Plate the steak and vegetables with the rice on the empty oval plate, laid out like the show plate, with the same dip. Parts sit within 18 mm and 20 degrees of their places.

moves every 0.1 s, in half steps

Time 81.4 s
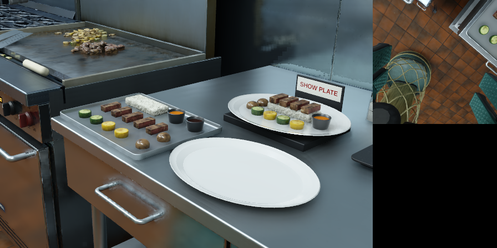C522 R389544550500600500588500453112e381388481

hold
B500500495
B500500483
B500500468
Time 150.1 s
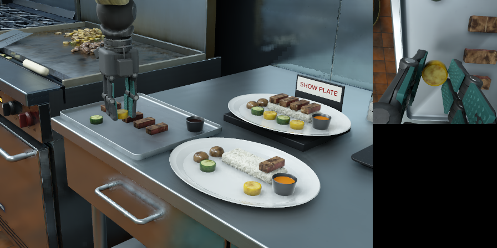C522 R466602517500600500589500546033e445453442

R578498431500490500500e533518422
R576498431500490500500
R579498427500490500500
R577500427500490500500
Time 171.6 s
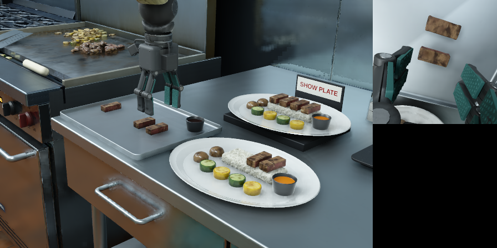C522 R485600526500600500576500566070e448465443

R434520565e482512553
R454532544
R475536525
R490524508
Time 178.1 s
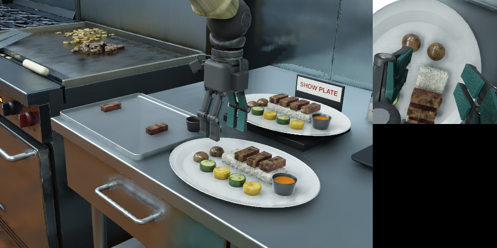C522 R521601491500600500575500566070e457474415

R424498571e489476541
R424498571500500500500e488476546
R421498573e486476548
R421498573e485480550
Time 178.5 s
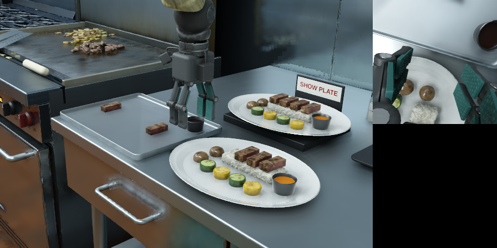C522 R504600506500600500576500565070e454469425

R421500573e485486552
R424502571e482486555
R424510569e483496560
R432520565e484506556
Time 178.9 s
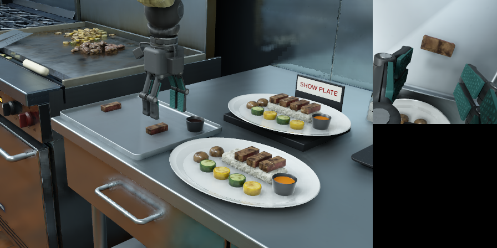C522 R488602522500600500576500565070e450466437

R449534547
R473536526
R492522508
hold
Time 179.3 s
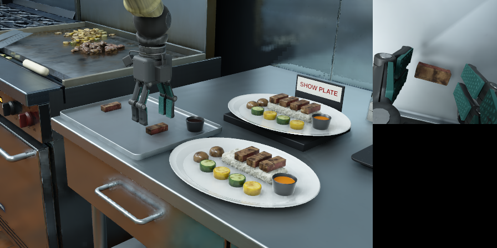C522 R483608527500600500576500565070e449469445

hold
hold
R498512501
R498526501
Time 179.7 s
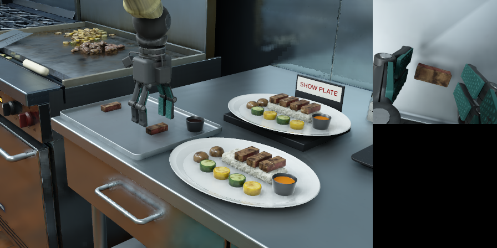C522 R483610527500600500576500566070e449470445

R498530499
R500522500
R500512500
R498504499
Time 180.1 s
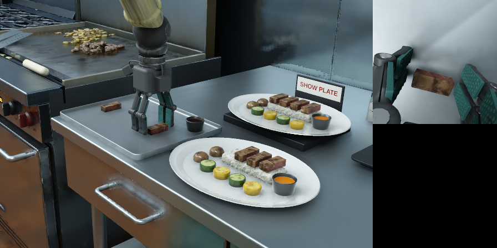C522 R483614527500600500576500566070e449474447

hold
R500500500
R500500500500500500482
hold
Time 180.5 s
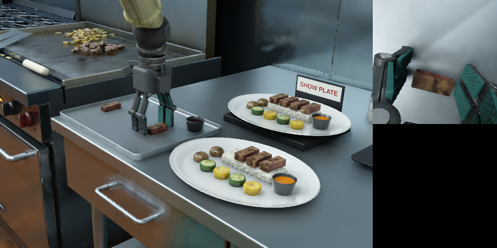C522 R483614527500600500576500566066e449474447

hold
hold
hold
hold
R500482500
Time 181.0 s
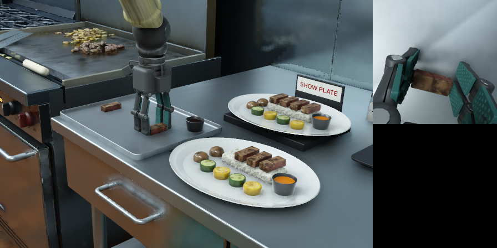C522 R483614527500600500576500566054e449474447

R502462499
R511442488
R525434475e507462458
R543444460e512474447
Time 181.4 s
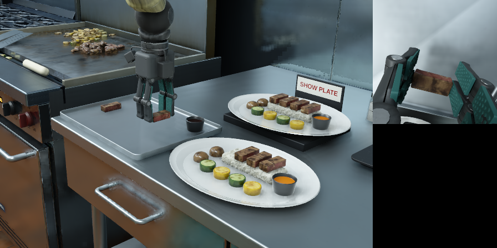C522 R485603525500600500575500566054e449466441

R562462446e515488444
R570482437e517502442
R573492434e518512447
R571498434e517518451
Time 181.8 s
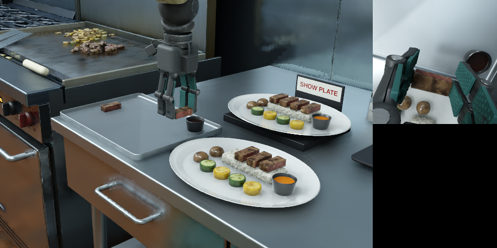C522 R500598511500600500576500566054e453466429

R570498436e514518454
R570500436e513520458
R570502436e512522460
R568504437e511524464
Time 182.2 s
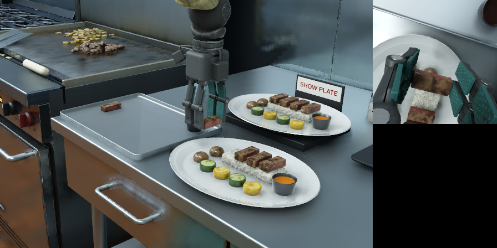C522 R516598496500600500575500566054e456471419

R563508442e508524469
R549516455e507528481
R532520471e504524491
R513512489e503514497
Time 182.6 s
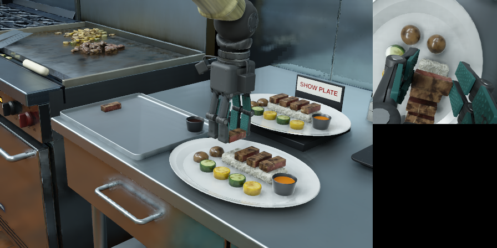C522 R527601486499600500576500566054e457477414

R501504498
hold
hold
hold
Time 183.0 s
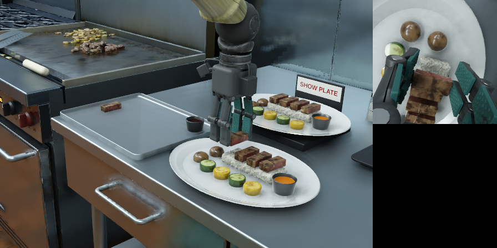C522 R527602486500600500576500566054e457477414

hold
R498510501
R497522503
R497526503
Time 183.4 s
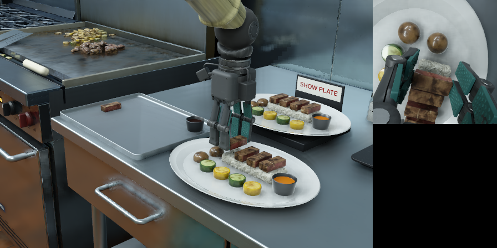C522 R527605486500600500575500566054e457479415

R499522502
R500514500
R498506499500502500508
hold
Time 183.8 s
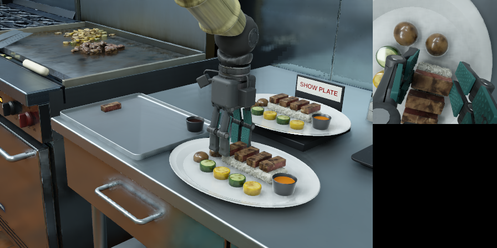C522 R527608486500600500576500565059e458481416

hold
hold
R500498500
hold
hold
